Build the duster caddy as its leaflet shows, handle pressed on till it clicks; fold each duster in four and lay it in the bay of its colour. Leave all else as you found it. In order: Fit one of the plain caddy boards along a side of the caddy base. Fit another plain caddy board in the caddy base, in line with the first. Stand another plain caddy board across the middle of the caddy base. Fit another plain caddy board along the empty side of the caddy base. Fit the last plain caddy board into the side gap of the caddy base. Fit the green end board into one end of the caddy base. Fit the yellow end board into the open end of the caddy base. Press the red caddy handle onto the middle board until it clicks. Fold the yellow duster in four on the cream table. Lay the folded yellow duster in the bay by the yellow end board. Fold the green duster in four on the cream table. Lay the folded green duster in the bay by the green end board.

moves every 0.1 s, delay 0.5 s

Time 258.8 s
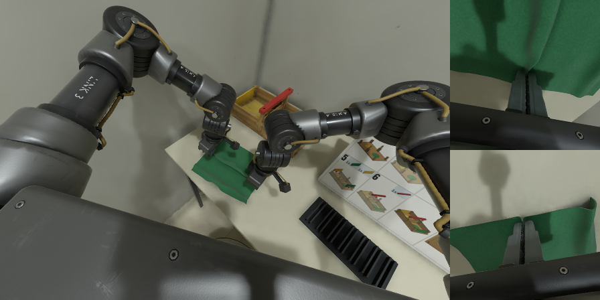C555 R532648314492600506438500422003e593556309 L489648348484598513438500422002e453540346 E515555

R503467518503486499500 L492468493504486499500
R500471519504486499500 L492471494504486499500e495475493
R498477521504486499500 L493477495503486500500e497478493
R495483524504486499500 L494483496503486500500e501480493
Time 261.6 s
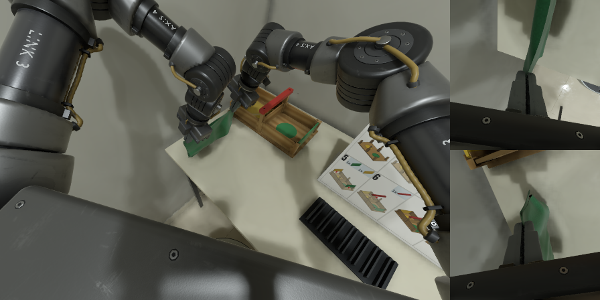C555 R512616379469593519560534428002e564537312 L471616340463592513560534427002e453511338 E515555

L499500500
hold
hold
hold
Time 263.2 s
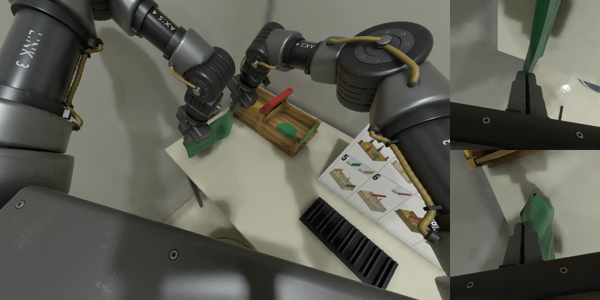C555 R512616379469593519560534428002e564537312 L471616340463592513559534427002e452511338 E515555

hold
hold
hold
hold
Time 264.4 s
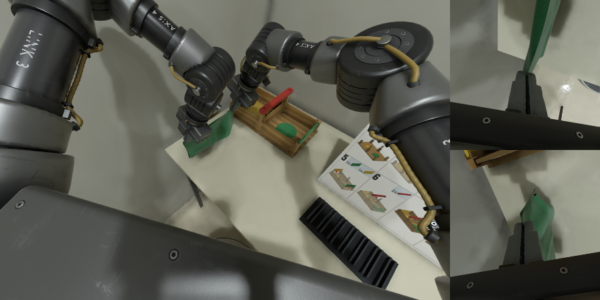C555 R512616379469593519560534428002e564537312 L471616340463592513559534427002e452511338 E515555

R523508474 L523509475
R523511475 L524511476
R523515476 L524515476
R522519476 L523519477e532517491
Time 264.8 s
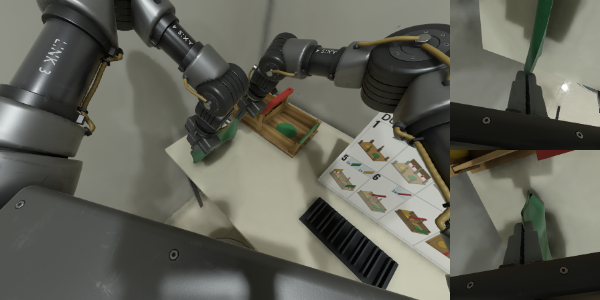C555 R521621370469593519561534428002e583537310 L480621330462592513559535427002e466516337 E515555

R520523478 L520522479e530520491
R517524481 L517524482e526523492
R513526485 L514527485e522525494
R510527488 L511527489
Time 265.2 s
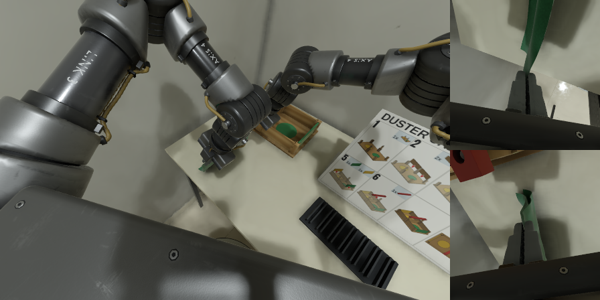C555 R531625359470593519561534428002e598538307 L490626320462592513559535427002e480522334 E515555

R508526490 L509526491
R507522492 L507522492
R504513495 L503513496
L501504498
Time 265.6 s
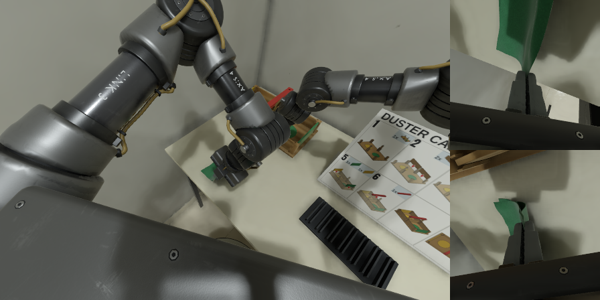C555 R539635350469593519561534428002e606544304 L498635311462592513559535427002e492531331 E515555

hold
hold
R500500500
L500500500
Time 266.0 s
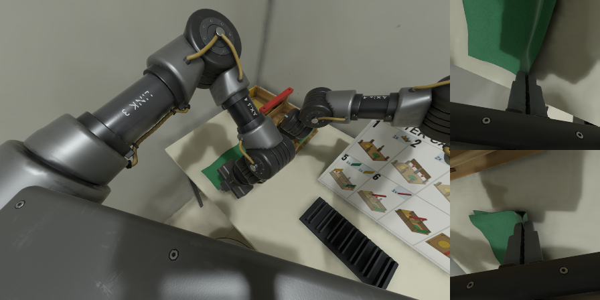C555 R542645346469593518561534428002e609550303 L502645307462592513559534427002e496539329 E515555

R500500500500500500526 L500500500500500500526
hold
hold
hold
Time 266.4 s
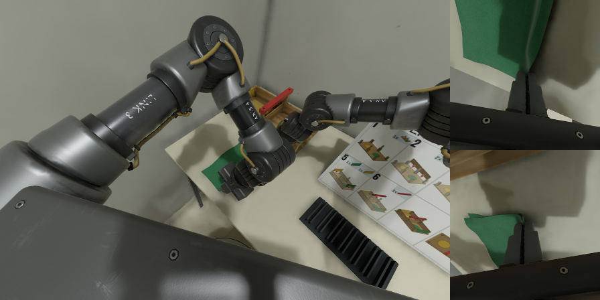C555 R543646346470593518561534428002e609551303 L502646307462592513559534427002e497540329 E515555

hold
hold
R501498499e499495500 L502494499e500500499
R501495499 L506484498e502486496
R502492498 L508480499500497499500
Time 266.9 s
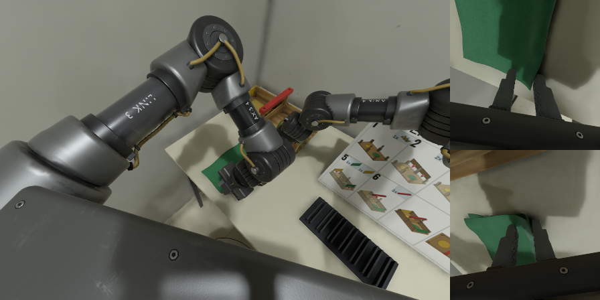C555 R543646346470593518561534428028e609551303 L502646307462592513559534427028e497540329 E515555

R504490498 L507483501499494499500
R504490498 L504490506499489498503
R503490498500501500500 L501498511498485497500
R501491498499502500500 L499502513498482497504
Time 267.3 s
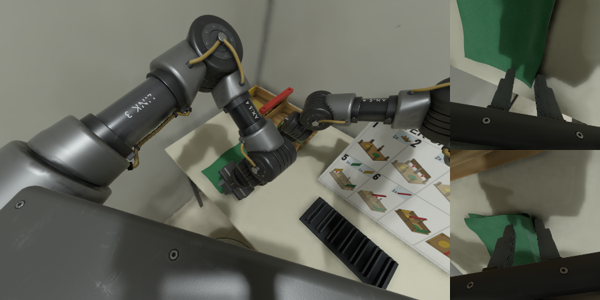C555 R543645345470593518561534428028e609549303 L503643307462592513559534427028e497538328 E515555

R500492498499504499500 L499502513498482497500
R499494497499505499500 L500502513499482496500
R498496496499507499500 L500501513499482496500
R497498496498508499503 L500501513499482496503
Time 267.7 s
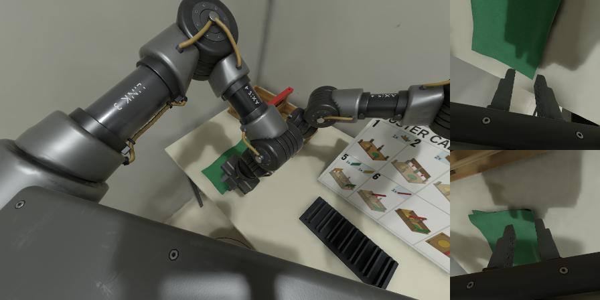C555 R544641345470593519561534428028e610547302 L505638309464593507568532435028e494534330 E515555

R495500496498510499500 L500502513500482496500
R494501496498511499500 L500502514500482496500
R494501496497511499500 L500502514500482496500
R494501496497512499505 L500501514500482496504
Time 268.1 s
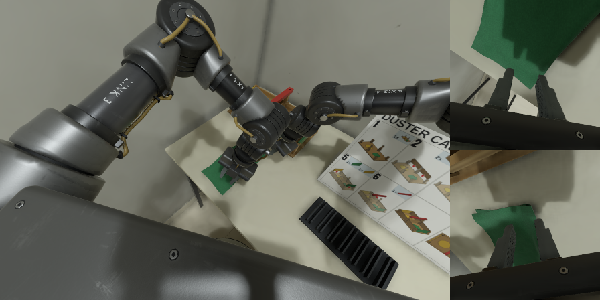C555 R544638343472594520555532423028e611544302 L505639315469595494587526458032e482536337 E515555

R494502495497512499500 L501501514500482496500e477502508
R493501495497512499500 L501502514501482496500e480502506
R494501495497512499500 L501502514501482496500
R494502495497513499500 L500501514501483496503
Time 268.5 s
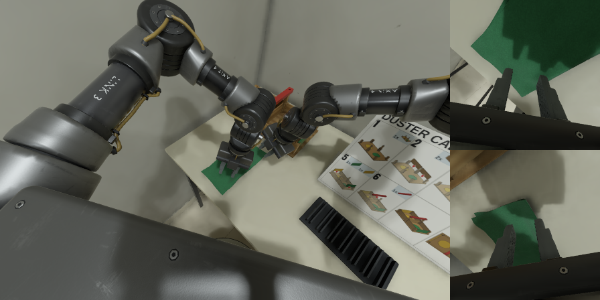C555 R542638342476595520543529414028e608544303 L505640321477596486596521483035e472538341 E515555

R493501495497513500500 L501501515502483496500
R492501495497513500504 L501501515502482496500
R493501495497513500500e488498504 L501501515502482496500
R493501494497514500505 L500502515502482496503
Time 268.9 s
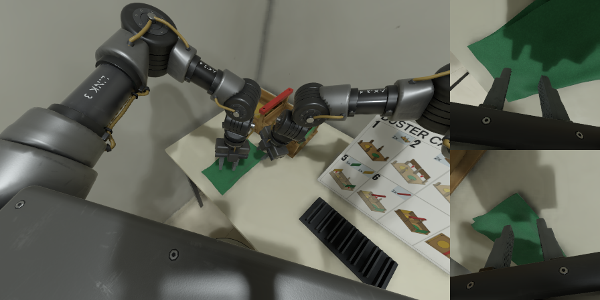C555 R539639340481596520527524407033e603545305 L506641327487598482598515510039e463540344 E515555

R492501494497514500500 L500502515502482496500
R492501494497514500500 L501501515503482497500
R493501494496514500500 L500501515503482497500
R493501494496514501503 L500501514503484498503
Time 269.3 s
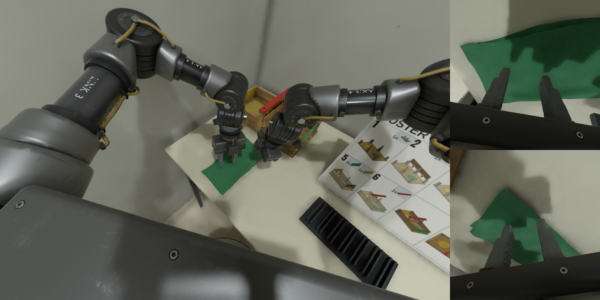C555 R536639338485597519508520402034e599545307 L506641333497598483593509535042e454542346 E515555

R492501494497514501500 L500501511502488498500
R492502494497515501500 L501500507501493499500
R491501494497515501500 L500500503501497499500
R491501494497515501503
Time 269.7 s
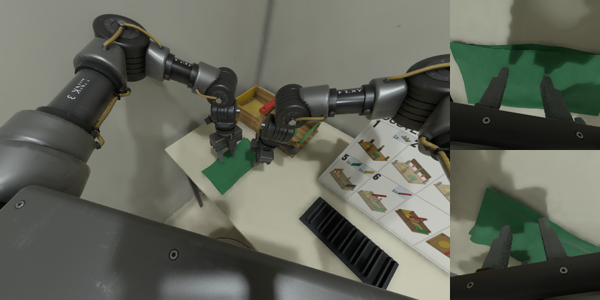C555 R533640335489598517486515402038e594546309 L506642340507599487580502559045e447545347 E515555

R491501493497515502500 L500500500500500500500
R491501493497516502500
R491501494497516502500
R491502494497515503503
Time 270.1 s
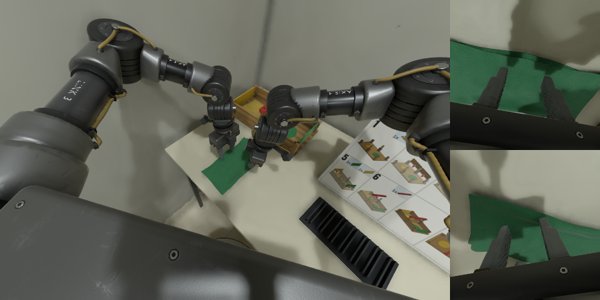C555 R529640333491599514465510407041e590548310 L506642343510599490572500569048e445546347 E515555

R491502493497515503500e494503502
R492501494498514502500
R493500496498511502500
R495500497499507502500
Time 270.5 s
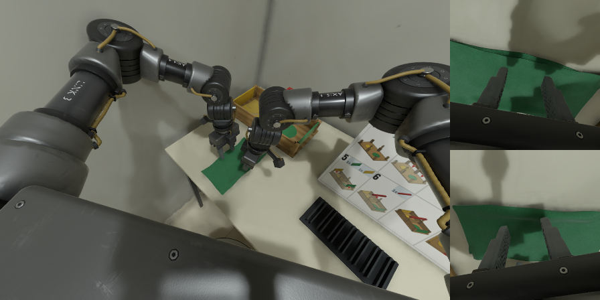C555 R525641330491599512444505417044e587551311 L506642343510599490572500569048e444546347 E515555

hold
R500500499500501500500
R500500500
hold
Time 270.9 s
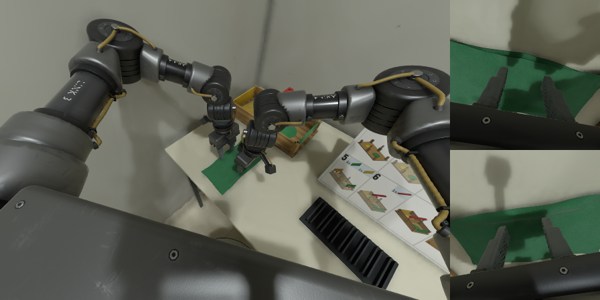C555 R522641328490599511428500430047e585552311 L506642343510599490572500569048e445546347 E515555

R501504500500499500500 L501504499
R504512499 L503510500e504504501
R505516499500499500500 L504514500e506506501
R503515499 L502514500
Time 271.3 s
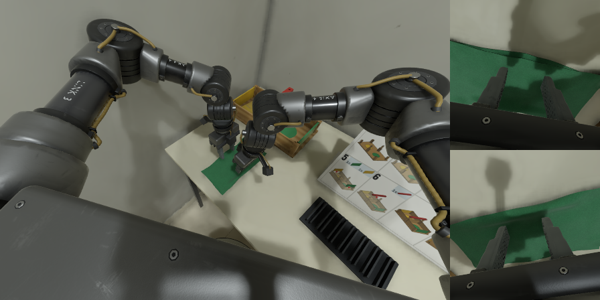C555 R521641327489599511426499433047e585553311 L506642343510599490572500569048e444546347 E515555

R501511500 L500510500
L499504501
R499502501500500500490 L499502501500500500490
R499502501500500500500 L499502501500500500490
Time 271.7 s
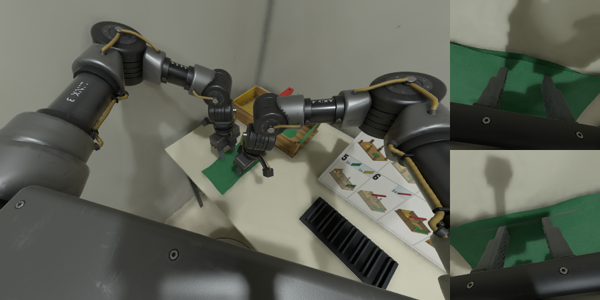C555 R522645327489599510427499432047e586554311 L507645343510599490573500569048e446547347 E515555

R499502501500500500490 L498502501500500500490
R499502501500500500490 L498502502500500500490
R498502501500500500490 L498502502500500500490
R498502501500500500490 L498502502500500500490
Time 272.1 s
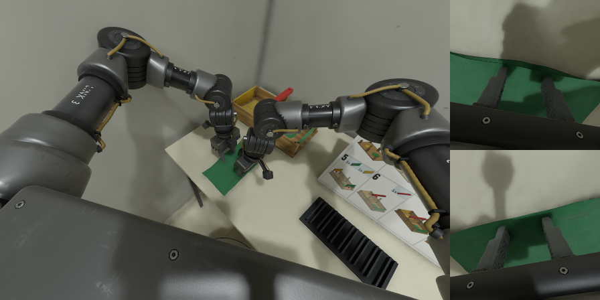C554 R523648328490599511427500432043e586558311 L507648344510599490572500569048e447550347 E515555

R499502501500500500490 L498502501500500500490
R500502501499500500493 L499502501500500500490
hold
hold
